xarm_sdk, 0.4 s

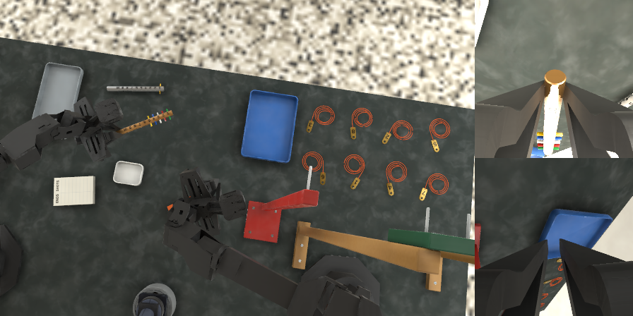R 313 -134 145, 54 -29 -79, 82 37 43, 9. L 429 137 73, 20 -38 -90, 89 46 0, 13. Camera 247 -185 965, 16 1 -99, 9 -100 0
right.set_servo_cartesian([312.9, -134.5, 145.3, 151.7, 25.9, 101.1])
right.set_gripper_position(115)
left.set_servo_cartesian([428.6, 136.6, 72.6, -180.0, 25.2, 117.3])
left.set_gripper_position(172)

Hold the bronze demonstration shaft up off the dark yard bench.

right.set_servo_cartesian([366.6, -132.8, 129.3, 140.4, 45.2, 108.1])
right.set_gripper_position(117)
left.set_servo_cartesian([453.5, 98.8, 96.6, -180.6, 25.1, 104.3])
left.set_gripper_position(114)
